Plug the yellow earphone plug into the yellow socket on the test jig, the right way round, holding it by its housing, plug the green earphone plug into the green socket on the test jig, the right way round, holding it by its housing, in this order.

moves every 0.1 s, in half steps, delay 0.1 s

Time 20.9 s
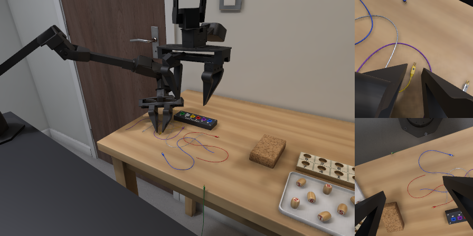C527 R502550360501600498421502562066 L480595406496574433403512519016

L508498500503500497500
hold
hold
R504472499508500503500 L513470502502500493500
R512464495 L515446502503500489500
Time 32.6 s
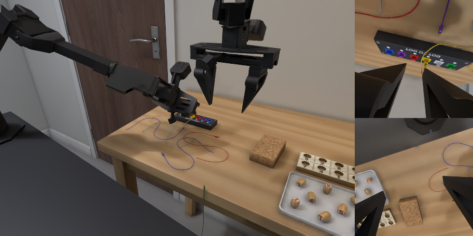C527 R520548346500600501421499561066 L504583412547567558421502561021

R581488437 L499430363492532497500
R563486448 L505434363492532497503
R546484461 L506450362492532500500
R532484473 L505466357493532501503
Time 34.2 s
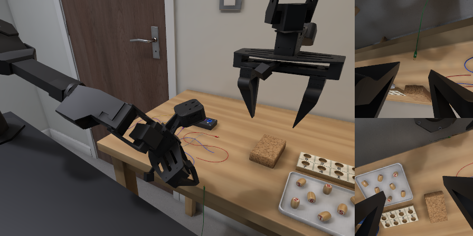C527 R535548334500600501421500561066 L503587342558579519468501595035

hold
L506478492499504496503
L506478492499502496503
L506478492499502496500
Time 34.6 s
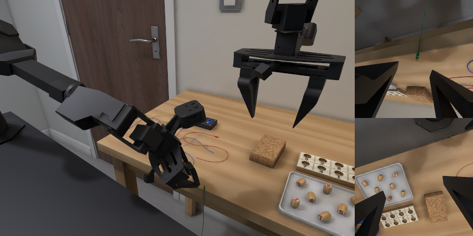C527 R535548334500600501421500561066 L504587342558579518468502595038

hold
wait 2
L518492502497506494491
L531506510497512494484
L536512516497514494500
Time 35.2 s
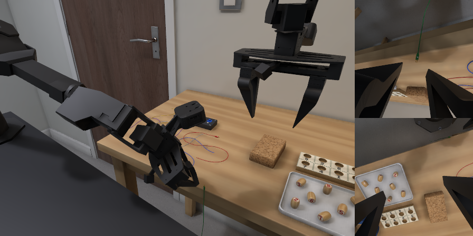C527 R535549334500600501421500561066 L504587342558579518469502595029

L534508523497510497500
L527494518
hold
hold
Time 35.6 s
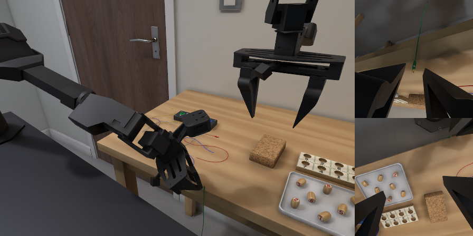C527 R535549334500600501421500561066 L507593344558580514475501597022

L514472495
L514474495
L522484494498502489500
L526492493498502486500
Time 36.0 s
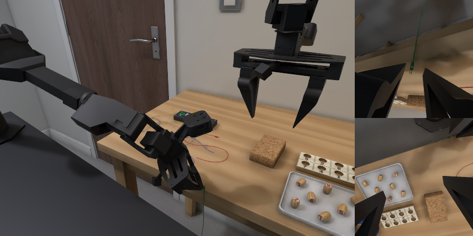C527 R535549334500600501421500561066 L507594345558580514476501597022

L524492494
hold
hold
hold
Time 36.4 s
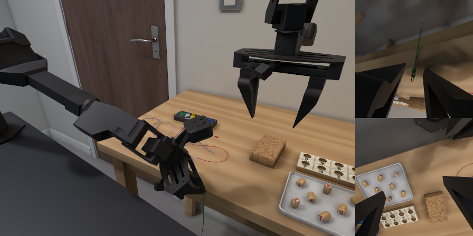C527 R535549334500600501421500561066 L509596344561578513476502597022

L514474495496500493500
hold
hold
R503484500 L511476498
L511476501499500493500
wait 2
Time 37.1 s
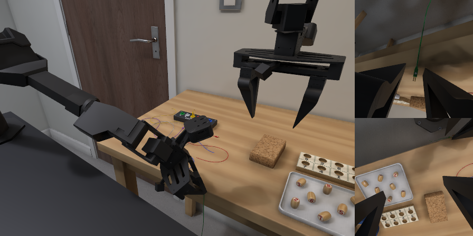C527 R535549334500600501421500561066 L509596344562578513477503597022

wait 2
L507480502499498496500
hold
L504478502
hold
L506478500
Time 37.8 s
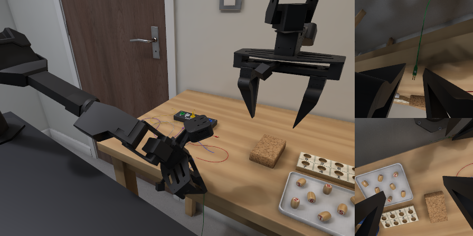C527 R535549334500600501421500561066 L509596344562577513476502597022

hold
hold
L507478499
L507478496
L507480496
hold
hold
L507480496499500496479
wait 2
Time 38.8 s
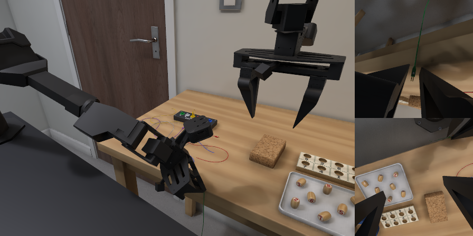C527 R535549334500600501421500561066 L509596345562577514476502597004

hold
hold
hold
hold
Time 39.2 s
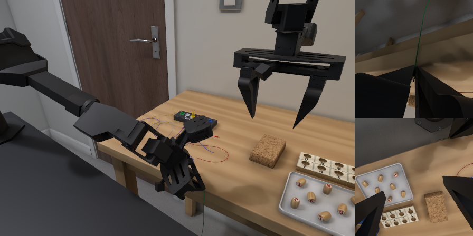C527 R535549334500600501421500561066 L509596345562577514476502597003

hold
L515454505495500491500
L523430517494498487500
L532408538491496481500
L544386560488492478500
L557366583486488472500
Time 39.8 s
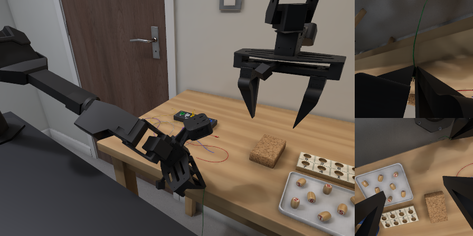C527 R535549334500600501421500561066 L509595345563577513477503597003

L563356599483486469500
L563348605482484468500
L560340605482484465500
L555338604480482464500
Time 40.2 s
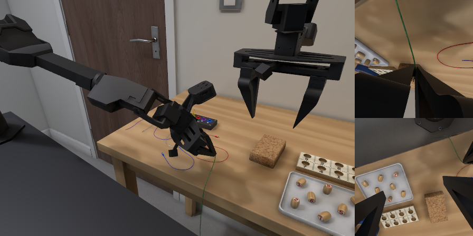C527 R535549334500600501421500561066 L518581361571570512471513595003

L547342606480482467500
L543350610482480468500
L540358612480478469500
L537358618477476469500
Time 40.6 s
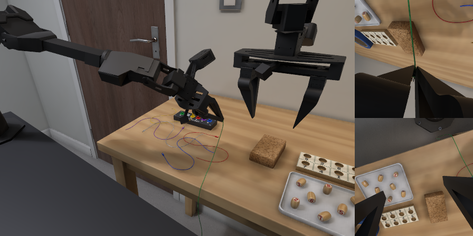C527 R535549334500600501421500561066 L524567377577562514463525590003

L528354620474474472500
L514360625469468477500
L501372629463464483500
L479402625455460495500
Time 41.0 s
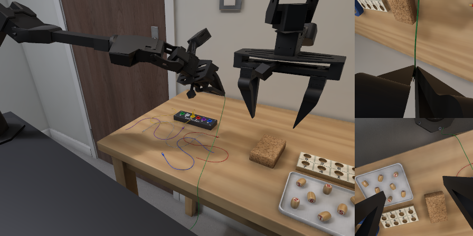C527 R536549334500600501421500561066 L527559393579559518455537581003

L458432614450458508500
L442460594444460519500
L432476570441462524500
L428492546441468527500
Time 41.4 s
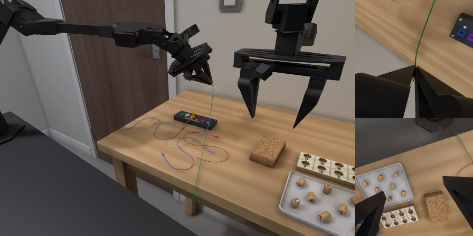C527 R536549334500600501421500561066 L519558413567572518432550554003

L426510529440470533500
L424538518440474538500
L425560509439476542500
L423572505437478544500
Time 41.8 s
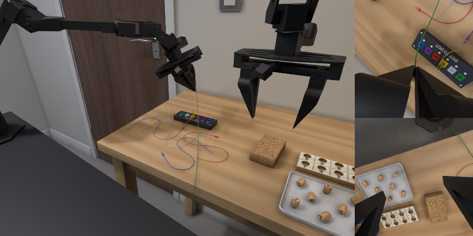C527 R536549334500600501421500561066 L507565417549587501415547525003

L421578502437480544500
L422570498436482542500
L427562494436482539500
L441554492437484535500
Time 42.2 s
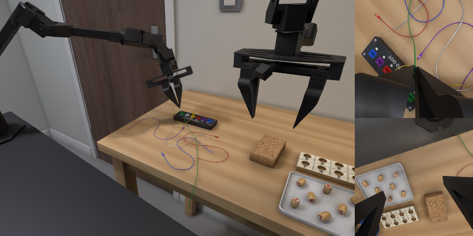C527 R536549334500600501421500561066 L495580417527592473404528502003

L454542494441486530500
L465532494448490523500
L476516497458492516500
L487504498470494508500
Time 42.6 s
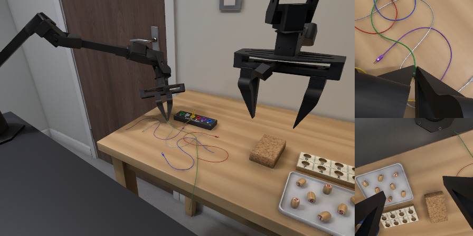C527 R536549334500600501421500561066 L486590415513583446401508489003

L496496498480494505500
L503488500489496499500
hold
hold
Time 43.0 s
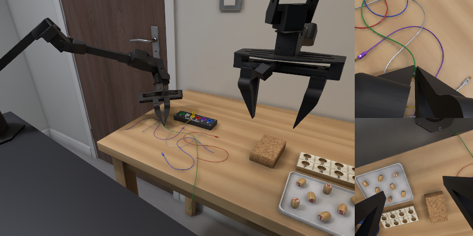C527 R536549334500600501421500561066 L483593414510577437401502487003

hold
L507498505
L507512502500500494500
L506516500
hold
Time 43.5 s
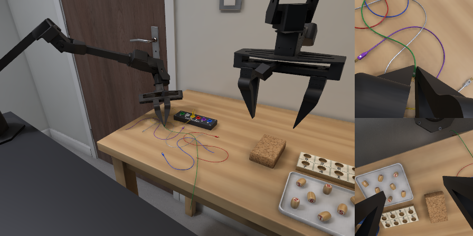C527 R536549334500600501421500561066 L483593413510577437401502487003

hold
L507484502502500496514
L510476502502500493500
L511474503
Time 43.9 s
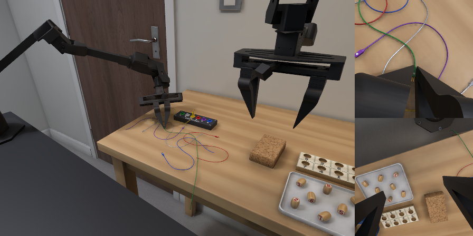C527 R536549334500600501421500561066 L483596413511577437401503487005

L508474500
hold
hold
hold
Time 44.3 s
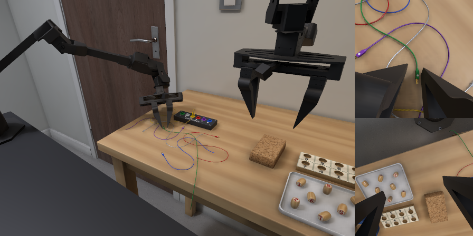C527 R536549334500600501421500561066 L484596414511577437401504486017

hold
hold
hold
hold
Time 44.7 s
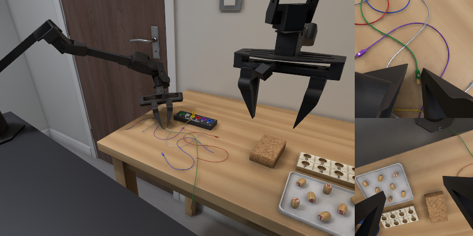C527 R536549334500600501421500561066 L484596414511577437401504486017

hold
hold
hold
hold
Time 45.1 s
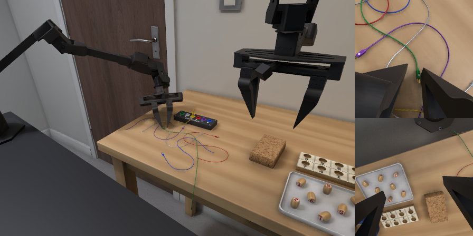C527 R536549334500600501421500561066 L484596414511577437401504486017

hold
hold
hold
L508486500502500496500
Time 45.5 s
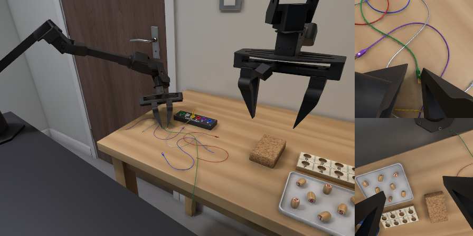C527 R536549334500600501421500561066 L484596414511577437401504486017

L507494499500500497500
L507496499
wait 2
L507498499500500497483
hold
L507496499502500496500
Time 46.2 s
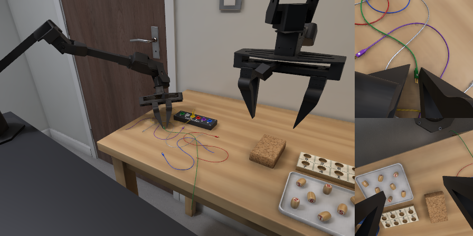C527 R536549334500600501421500561066 L484596414511576436401503486004

hold
hold
hold
L507496499
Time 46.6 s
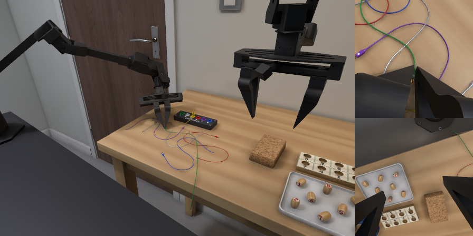C527 R536549334500600501421500561066 L484596414512576436401503486003

L508484503502498496500
L510460508502492493500
L509442513502484493500
L506430516502474493500
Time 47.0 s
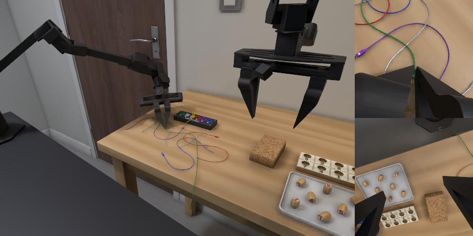C527 R536549334500600501421500561066 L484596414512576436401503485003

L501420518502466490500
L489420521502460490500
L476430524502456493500
L465444527500454494500
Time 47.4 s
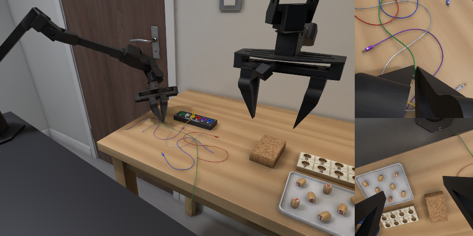C527 R536549334500600501421500561066 L482590415523576439405503468003

L458458528500454494500
L453468529503452494500
L456478529503454494500
L460486528503456494500
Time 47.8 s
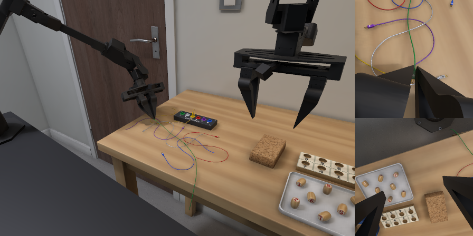C527 R536549334500600501421500561066 L475589417534576445414502449003

L470490527502462493500
L481492523502466493500
L491490519502474493500
L497488511503482494500
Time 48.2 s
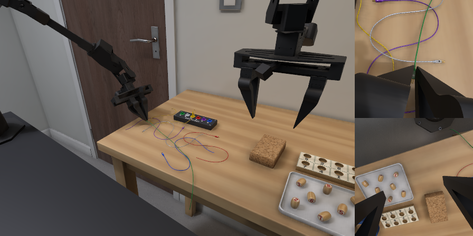C527 R536549334500600501421500561066 L468592420545577455428502431003

L503484506
hold
hold
hold
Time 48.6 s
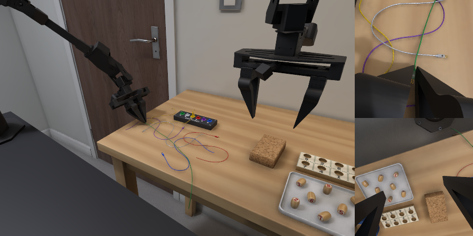C527 R536549334500600501421500561066 L467594421547577458432501427003

hold
L510490505500500494500
L510508505500500497500
L508512506
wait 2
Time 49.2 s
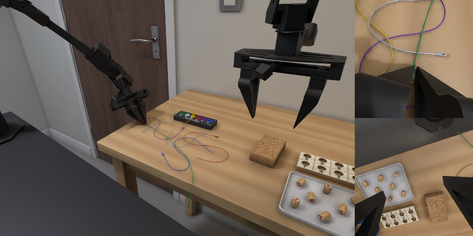C527 R536549334500600501421500561066 L467596421547577457432501427003

L511488506502500496514
L511478506
L510476505502500496500
hold
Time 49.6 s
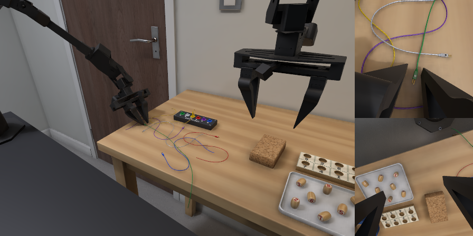C527 R536549334500600501421500561066 L467596421548577457432501426017

L511476503
hold
hold
hold
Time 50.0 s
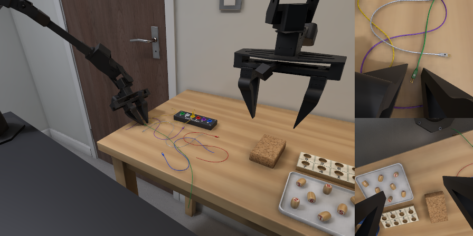C527 R536549334500600501421500561066 L467596421547577457432501426017

hold
hold
hold
hold
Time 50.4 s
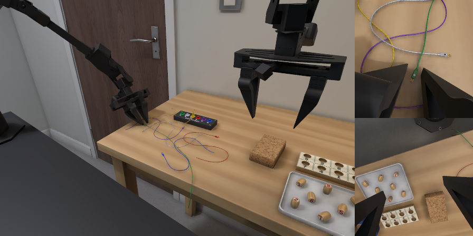C527 R536549334500600501421500561066 L467596421547577457432501426017

hold
hold
hold
hold
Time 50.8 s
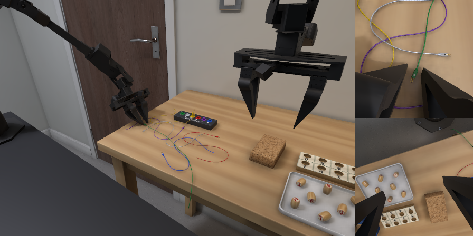C527 R536549334500600501421500561066 L467596421547577457432501427017

hold
hold
hold
hold
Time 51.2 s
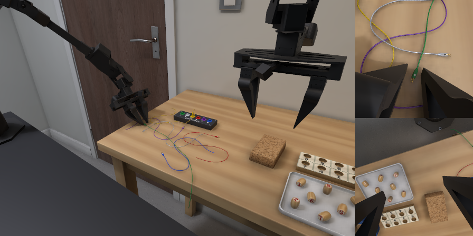C527 R536549334500600501421500561066 L467596421547577457432501427017

hold
hold
hold
hold
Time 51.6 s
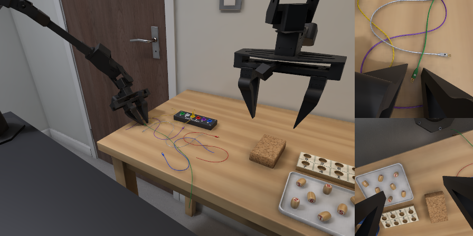C527 R536549334500600501421500561066 L467596421547577457432501427017

hold
hold
hold
hold
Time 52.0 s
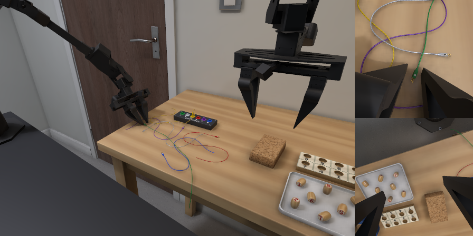C527 R536549334500600501421500561066 L467596421547577457432501427017

hold
hold
hold
hold
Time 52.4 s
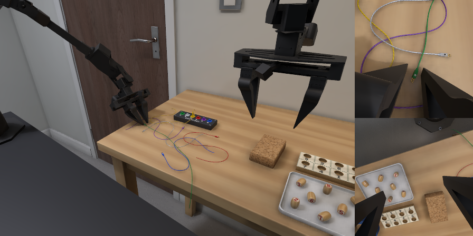C527 R536549334500600501421500561066 L467596421547577457432501427017

hold
hold
hold
hold
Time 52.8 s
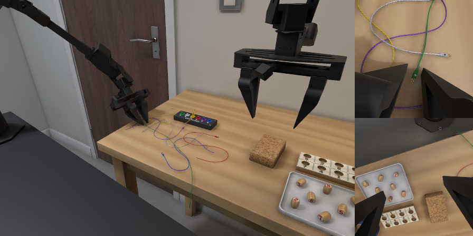C527 R536549334500600501421500561066 L467596421547577457432501427017

hold
hold
hold
hold
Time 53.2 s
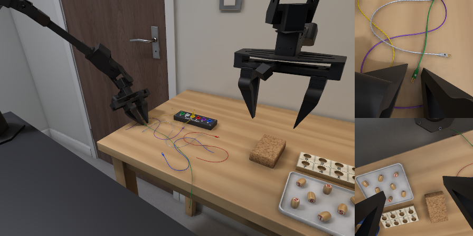C527 R536549334500600501421500561066 L467596421547577457432501427017

hold
L514468503502500493500
L517458506
L517452506
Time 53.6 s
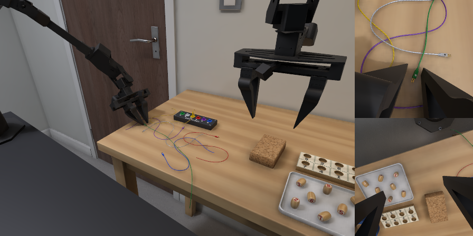C527 R536549334500600501421500561066 L467596421547577457432501427017

L519448509505500490500
L515444511506508489500
L509448510505518490503
L500458506505536493500
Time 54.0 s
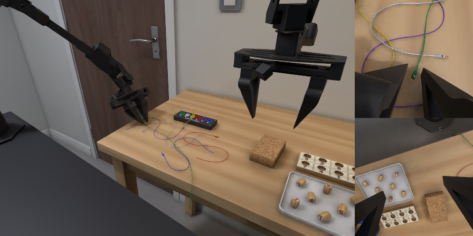C527 R536549334500600501421500561066 L467594421547577456431500427017

L490468501503552494500
L482476492503568497500
L475478485501580499500
L475472485503588497500
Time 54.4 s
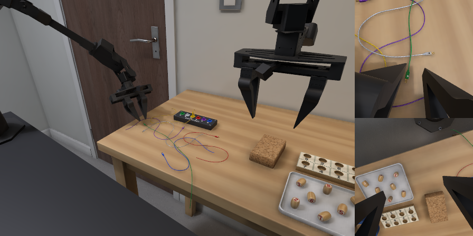C527 R536549334500600501421500561066 L465591419535577446415501447020

L478468488504590496504
L481466488504592496500
L482466489506592497500
L485466492506592497500
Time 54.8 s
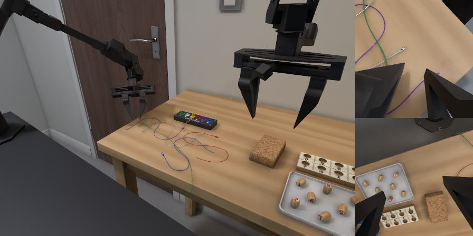C527 R536549334500600501421500561066 L459589417506577437400502493024

L487468495506592497503
L490468498504592496500
L492468500504592496500
L494466503504592496500
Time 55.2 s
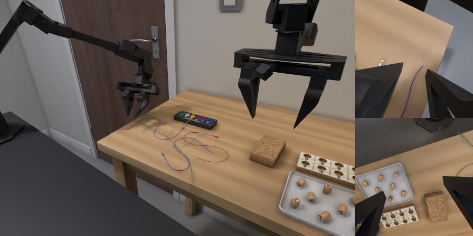C527 R536549334500600501421500561066 L456586416475578443409502542027

L498466504504592496504
L503466506506590497500
L504466507506590497500
L510466508506590497500
